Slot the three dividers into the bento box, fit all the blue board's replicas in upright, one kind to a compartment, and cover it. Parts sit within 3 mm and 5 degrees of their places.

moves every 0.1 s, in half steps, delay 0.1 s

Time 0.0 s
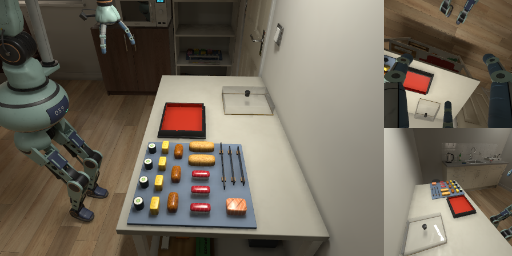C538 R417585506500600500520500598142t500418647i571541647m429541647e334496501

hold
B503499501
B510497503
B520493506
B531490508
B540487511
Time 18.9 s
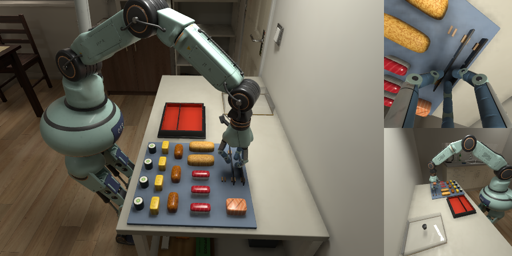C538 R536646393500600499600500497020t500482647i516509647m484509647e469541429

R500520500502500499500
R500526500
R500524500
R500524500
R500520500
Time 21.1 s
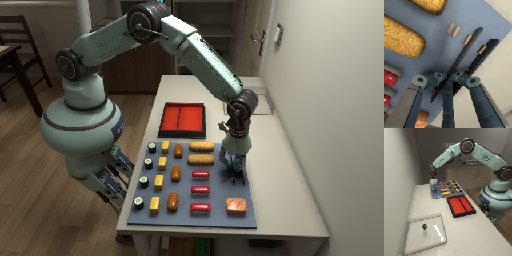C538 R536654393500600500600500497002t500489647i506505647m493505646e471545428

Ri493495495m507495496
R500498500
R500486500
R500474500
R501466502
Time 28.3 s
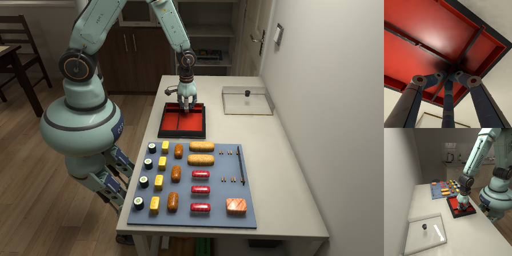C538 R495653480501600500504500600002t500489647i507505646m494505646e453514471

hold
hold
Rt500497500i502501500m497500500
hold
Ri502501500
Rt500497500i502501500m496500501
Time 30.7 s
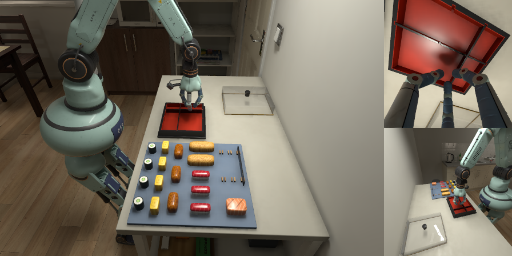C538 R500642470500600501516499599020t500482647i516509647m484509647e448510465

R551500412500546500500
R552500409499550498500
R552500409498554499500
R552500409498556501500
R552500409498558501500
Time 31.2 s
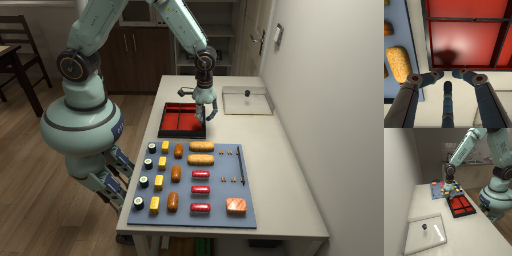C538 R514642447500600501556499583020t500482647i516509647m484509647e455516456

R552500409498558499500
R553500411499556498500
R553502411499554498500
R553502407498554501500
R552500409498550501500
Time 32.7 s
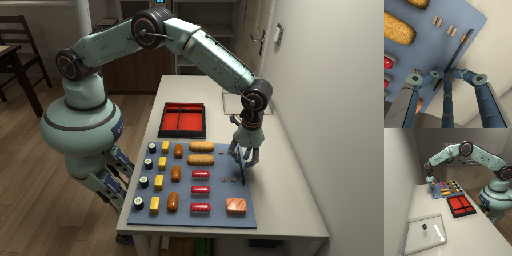C538 R544646393500600500600500496020t500482647i516509647m484509647e473549428

hold
hold
R501510502
R499520502
R499526502
R500526500
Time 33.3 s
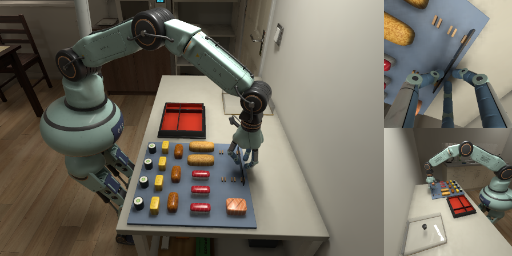C538 R544648393500600500600500496020t500482647i516509647m484509647e473549428

R500524500
R500518500
hold
R500504500
hold
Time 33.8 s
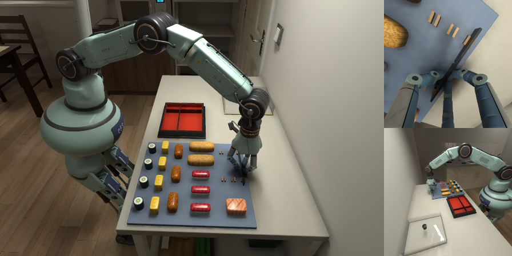C538 R544653393500600500600500496020t500482647i516509647m484509647e475552428

hold
Rt500505500i495497500m505497500
hold
Rt500505500m505497500
Rt500505500i495497500m505497500
Rt500505500i495497500m505497500
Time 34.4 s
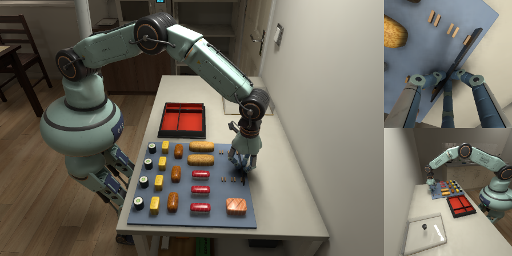C538 R544653393500600500600500496010t500487647i511506647m489506647e475552428

Rt500500499i495497500m506497500
Rt500499499i500500499m506496499
Rt500506497i495497496m505496496
Rt500510496i491495494m508495493
hold
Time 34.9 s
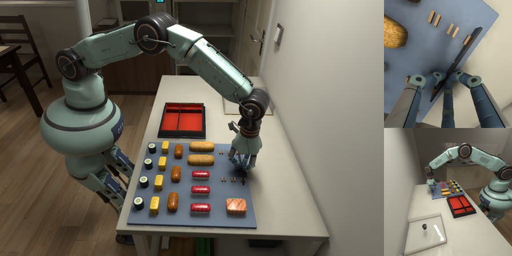C538 R544653393500600500600500496003t500488647i508505646m494504647e475552428

Rt500508497m508494495
hold
hold
R500486500
R500472500
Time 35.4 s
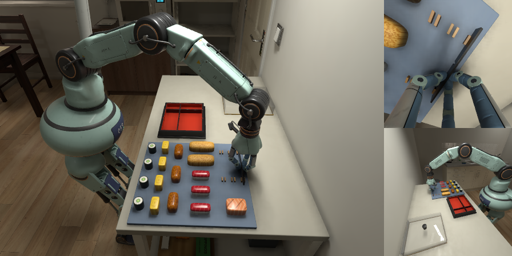C538 R544653393500600500600500496002t500489647i506505646m494505647e475552428

R500466500
R499466502500498500500
R492466510500494500500m507494495
R485470521500490500500
R477480531500486500500
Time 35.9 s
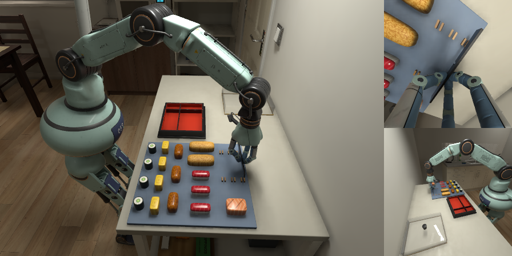C538 R543644394500600500600500499002t500489647i506505646m494505647e472547429

R471492539500482500500
R462498550500472500500
R455500562501464502500
R448500574501454502500
R443500580500446500500
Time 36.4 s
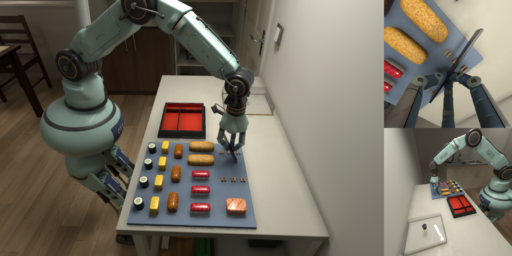C538 R533643408500600500597500525002t500489647i506505646m494505646e467534436

R444500577502444499500
R444500575502442501500
R447500570501442502500
R447498572501442502500
R448498574501444502500
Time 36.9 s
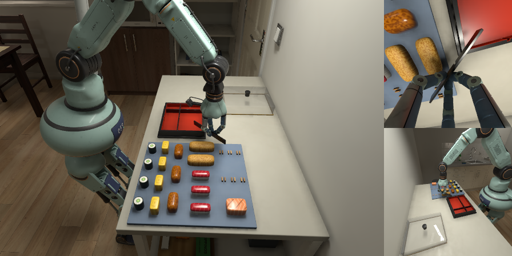C538 R518643429501600500570500572002t500489647i506505646m494505646e459521447

R446500575501444502500
R442500578501442502500
R442500578502446501500
R447500572502454499500
R455500562500464500500
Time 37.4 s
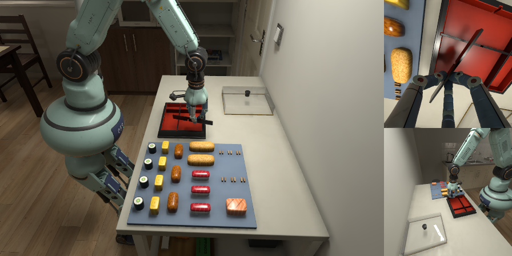C538 R503643450500600500525500597002t500489647i506505646m494505646e450512456

R460502552501474502500
R470502543502482501500
R477508531502486499500
R484510519500492500500
R494506508
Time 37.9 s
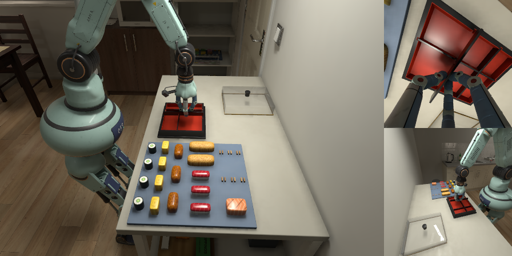C538 R494644462501600500504500600002t500489647i506505646m494505646e446509462

hold
hold
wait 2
R502504499500498500500
R502508499501494498500
R500508500
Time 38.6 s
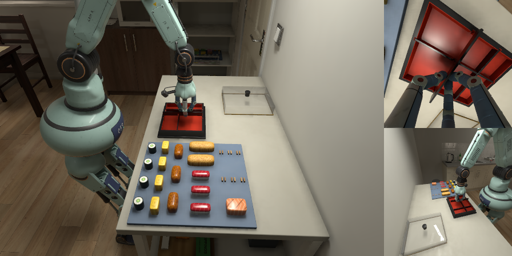C538 R494645463500600500503500600002t500489647i506505646m494505646e446509463

R500506500499498498500
R500504500499500496500
R500504500
R499504498
R499504498500498500500
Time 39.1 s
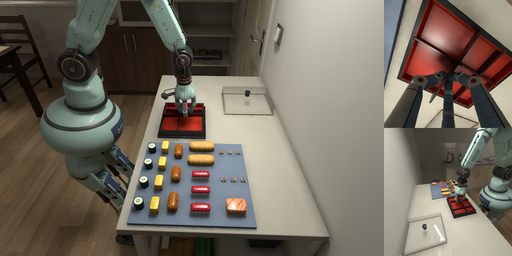C538 R494646462503600500501500600002t500489647i506505646m494505646e447510462

hold
R499502502500502500500
hold
R501502502500502500500
R500504500501500502500
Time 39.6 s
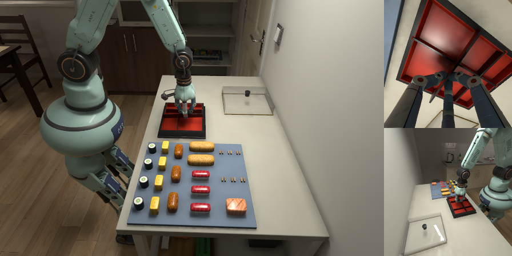C538 R494647463503600500501500600002t500489647i506505646m494505646e447510463

R498504499
R499504498501500502500t500508496m507495496
R500504500501500502500
R500504500499500502500
R499502498499502502500
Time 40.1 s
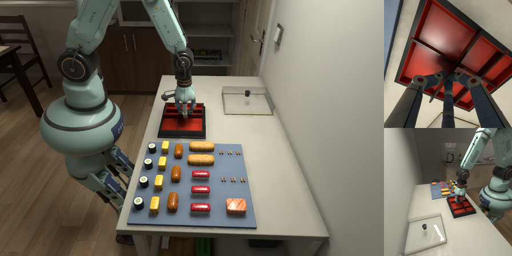C538 R494648462502600500501500600002t500489647i506505646m494505647e448511462

R500502500501500502500
hold
R501502502500498500500
R501502502501498502500
R500504500
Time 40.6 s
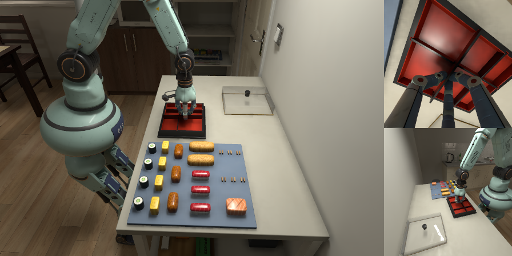C538 R494649463500600500501500600002t500490647i506505646m494505647e449511462

R499504498501502502500
R500502500499502502500
R500502500499500502500
R500502500501500502500
hold
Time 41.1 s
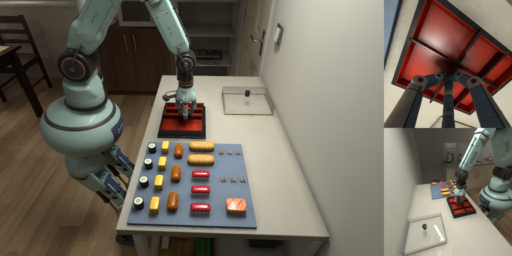C538 R494650463498600500501500600002t500490647i506505646m494505647e450512463

hold
R500504500
R500510500
R500512500
R500510500
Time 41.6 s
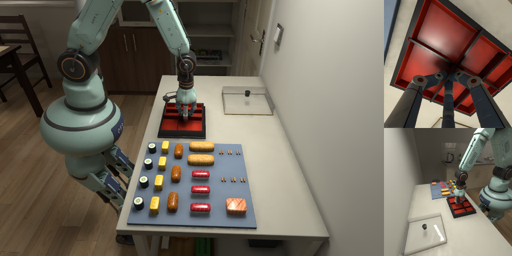C538 R494651463498600500501500600002t500490647i506506646m494505647e451513462

R500508500
R500506500
R500504500
hold
hold
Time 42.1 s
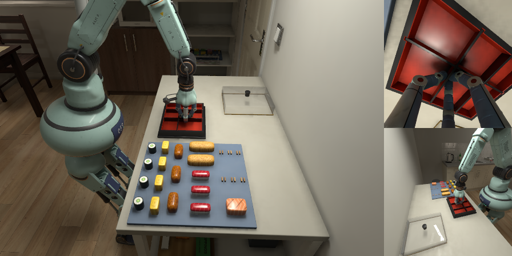C538 R494653463498600500501500600002t500490647i506506646m494505647e453514462

Rt500497500i503500500m498501500
Ri504498500
hold
Rt500497500i504498500m498501500
Rt500497500i504498500m498501500
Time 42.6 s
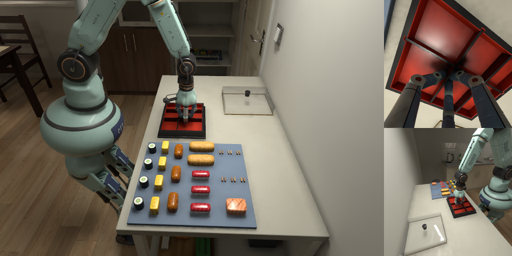C538 R494653463498600500501500600007t500487647i509506646m492506647e453514462

Rt500497500
Rt500497500i504499501
Ri505500501
Ri506500502
Ri506500502
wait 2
R498492499i506501502
